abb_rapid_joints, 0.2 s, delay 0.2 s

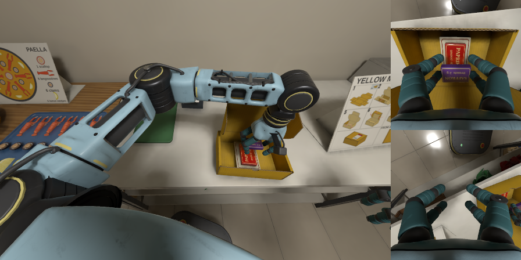R joints 110 107 -92 130 110 -101 -62, 299 -360 155, 0 24 -97, 0 97 24, 36, tips 19 -26 131, 19 26 131, -19 26 131, -19 -26 131. L joints 94 1 -87 84 94 -94 9, 409 -87 119, -1 0 -100, -27 96 0, 42, tips 18 29 132, 19 -29 131, -19 -34 132, -19 35 132. Torso joints 610. Base. Head 20 52. Camera 124 24 503, 58 22 -78, 35 -94 0
T_ROB_R: MoveAbsJ [109.8,106.8,-91.8,130.4,109.8,-100.6,-62.3], vmax, fine, tool0;
T_ROB_R: g_MoveTo 36.5;
T_ROB_R: Set_thumb [18.8,-26.3,131.0];
T_ROB_R: Set_index [18.6,26.4,130.8];
T_ROB_R: Set_middle [-18.6,26.3,131.3];
T_ROB_R: Set_ring [-18.6,-25.7,130.9];
T_ROB_L: MoveAbsJ [94.0,0.9,-86.6,83.7,93.9,-93.9,8.6], vmax, fine, tool0;
T_ROB_L: g_MoveTo 42.0;
T_ROB_L: Set_thumb [18.2,29.2,131.5];
T_ROB_L: Set_index [18.6,-29.0,131.0];
T_ROB_L: Set_middle [-18.6,-34.4,131.6];
T_ROB_L: Set_ring [-18.6,34.9,131.7];
Set_torso [609.7];
Set_base [0.0,0.0,0.0];
Set_head [20.4,51.6];

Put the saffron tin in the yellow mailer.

T_ROB_R: MoveAbsJ [110.1,106.6,-91.4,130.2,110.2,-101.1,-62.1], vmax, fine, tool0;
T_ROB_R: g_MoveTo 36.7;
T_ROB_R: Set_index [18.6,26.5,130.8];
T_ROB_R: Set_middle [-18.6,26.4,131.3];
T_ROB_R: Set_ring [-18.6,-25.6,130.9];
T_ROB_L: MoveAbsJ [90.8,0.8,-92.1,82.9,91.0,-87.9,7.7], vmax, fine, tool0;
T_ROB_L: g_MoveTo 42.5;
T_ROB_L: Set_thumb [18.2,29.3,131.6];
T_ROB_L: Set_index [18.6,-29.4,131.1];
T_ROB_L: Set_middle [-18.6,9.0,114.6];
T_ROB_L: Set_ring [-18.6,-8.6,115.2];
Set_torso [606.5];
Set_base [0.0,-0.1,0.0];
